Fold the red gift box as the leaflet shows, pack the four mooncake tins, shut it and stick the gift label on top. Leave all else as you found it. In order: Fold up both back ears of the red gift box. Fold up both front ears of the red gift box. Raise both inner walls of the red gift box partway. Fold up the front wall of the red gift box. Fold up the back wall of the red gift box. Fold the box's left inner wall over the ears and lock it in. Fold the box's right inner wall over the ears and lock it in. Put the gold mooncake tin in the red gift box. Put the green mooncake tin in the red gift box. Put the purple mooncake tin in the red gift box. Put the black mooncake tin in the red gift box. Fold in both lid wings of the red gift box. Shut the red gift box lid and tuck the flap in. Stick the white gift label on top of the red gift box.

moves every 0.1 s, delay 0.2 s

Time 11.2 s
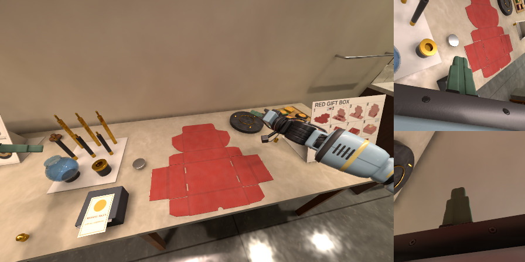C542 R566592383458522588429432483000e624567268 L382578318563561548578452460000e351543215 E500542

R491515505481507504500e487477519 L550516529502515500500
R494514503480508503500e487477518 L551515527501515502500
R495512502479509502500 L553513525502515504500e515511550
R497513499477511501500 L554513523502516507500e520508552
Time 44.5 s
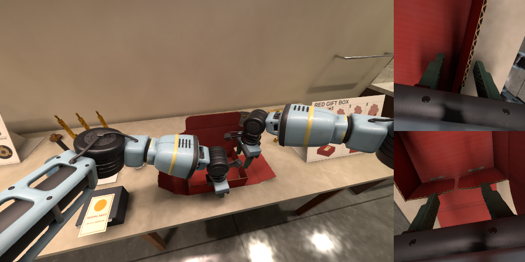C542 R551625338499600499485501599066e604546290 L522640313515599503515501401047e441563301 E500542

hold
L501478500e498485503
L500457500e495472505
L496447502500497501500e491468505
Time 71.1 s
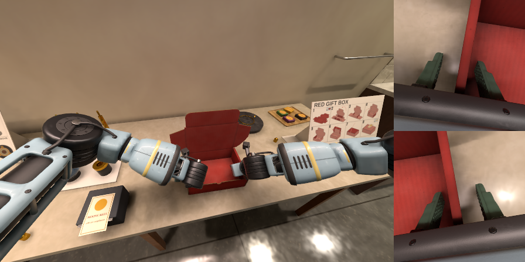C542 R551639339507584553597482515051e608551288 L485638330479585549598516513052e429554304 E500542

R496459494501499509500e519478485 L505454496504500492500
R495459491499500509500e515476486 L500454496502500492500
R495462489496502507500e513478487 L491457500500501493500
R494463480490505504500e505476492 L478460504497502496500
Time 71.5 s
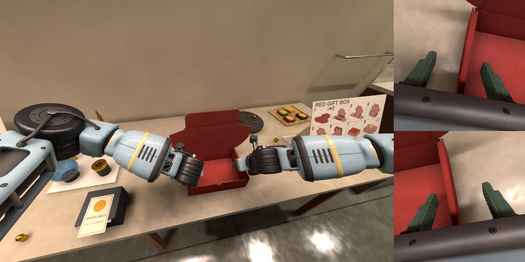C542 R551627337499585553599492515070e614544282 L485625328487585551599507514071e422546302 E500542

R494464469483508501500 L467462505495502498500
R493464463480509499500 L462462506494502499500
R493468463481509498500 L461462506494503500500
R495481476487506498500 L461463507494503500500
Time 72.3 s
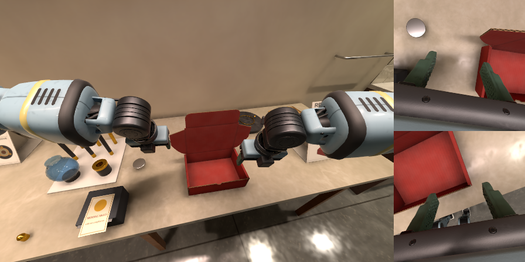C542 R546601319500597525600500499070e616527278 L462591331496590543600500508071e389527287 E500542

L461461507494503500500
L460462507494503500500
L460462507494503500500
L461462507495503500500e491491485
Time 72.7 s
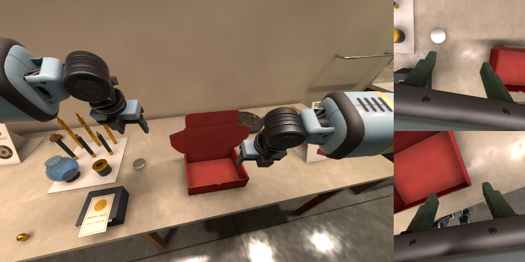C542 R546601319500597525600500499070e615528278 L443572334499594533600500503071e378523276 E500542

L464464507495502500500e495489488
L477478504e498494494
hold
hold
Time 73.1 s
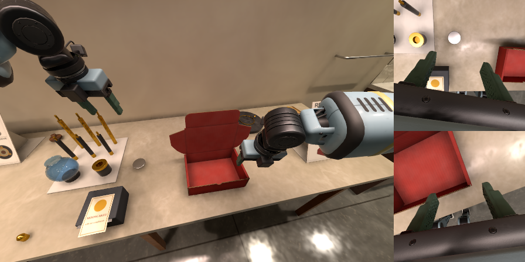C542 R546601319500597525600500499070e615528278 L426555337501597526600499499071e373519269 E500542

L501501501
hold
L500501500
R500500499
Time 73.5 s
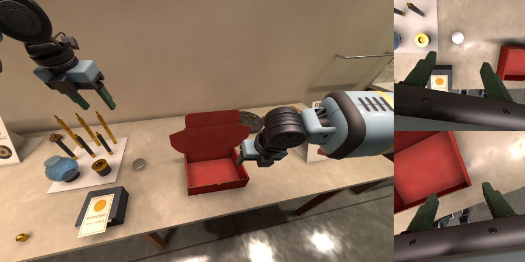C542 R546601318500597525600500499070e615527278 L424553337501597525600500499071e373518269 E500542

R501500498 L499501500
hold
R500500500
L500501500
hold
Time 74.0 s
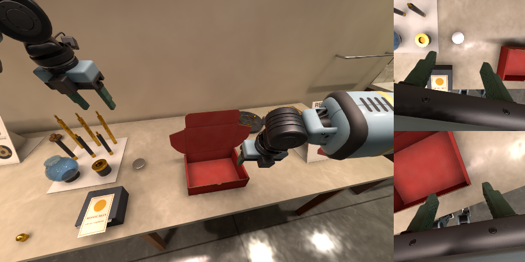C542 R546601318500597525600500499070e616527278 L424553337500597525600500499071e373518269 E500542

B500499497
B503496489
B507490475
L502501501 B511484461
B513478449
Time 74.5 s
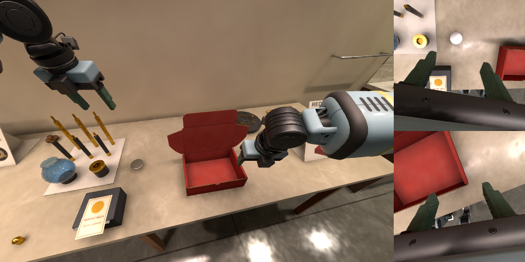C542 R547600318500597525600500499070e615527279 L424553337501597525600499499071e372519268 E500542

B516474439
B517471431
B518470426
B519469424
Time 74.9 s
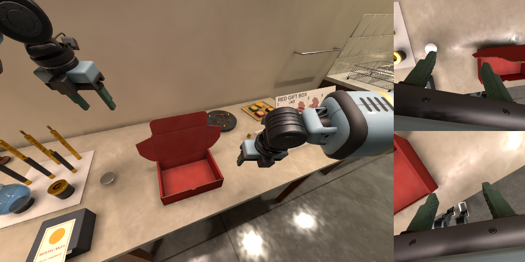C542 R546601318500597525600500499070e612527280 L424553337501597525600500499071e370519265 E500542

B519469426
B518470429
B516473435
B514476443
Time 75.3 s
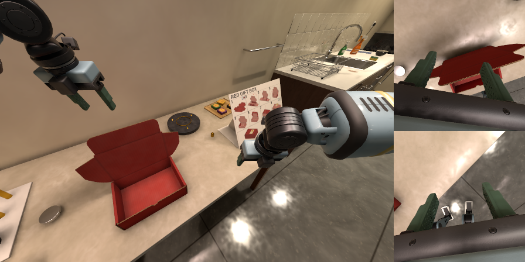C542 R546601318500597524600500499070e612527280 L424554337500597525600500499071e370518264 E500542

B512481454
B509487467
B505493481
B503497493
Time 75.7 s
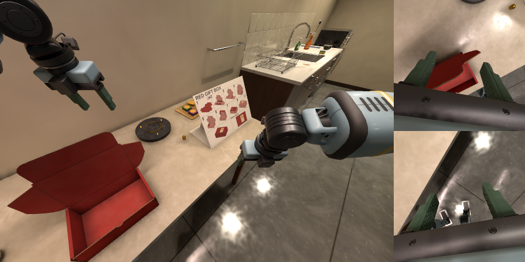C542 R546601318500597524600500499070e613527279 L424553337500597525600500499071e371518266 E500542

B507497495
B515493490
B525488482
B534483476
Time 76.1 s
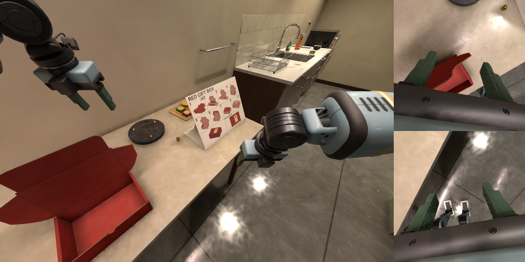C542 R547600318500597525600500499070e616528279 L424553337501597525600500499071e373519269 E500542

B542479470
B549475466
B554473462
B557471458
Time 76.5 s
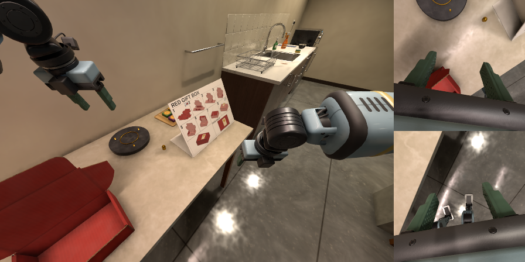C542 R547601318500597525600500499070e614527277 L424553337501597525600500499071e371519265 E500542

B560469456
B562468455
B561468456
B559469457
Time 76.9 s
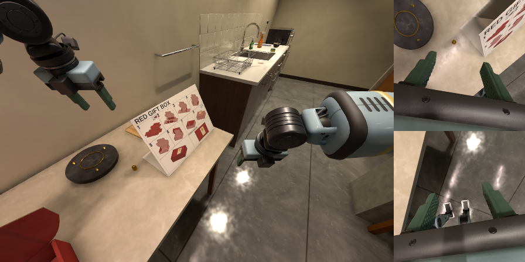C542 R546601318500597525600500499070e613527276 L424554337501597525600500499071e370519263 E500542

B557471459
B552474462
B546477466
B540480471
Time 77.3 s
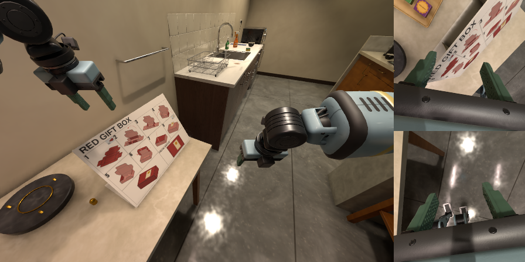C542 R546601318500597524600500499070e613527276 L424554337500597525600500499071e370519264 E500542

B532484477
B523489484
B514493490
hold
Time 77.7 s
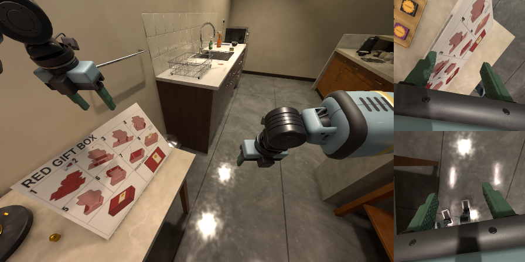C542 R546601318500597524600500499070e614527277 L424554337500597524600500499071e371518266 E500542

hold
hold
hold
hold
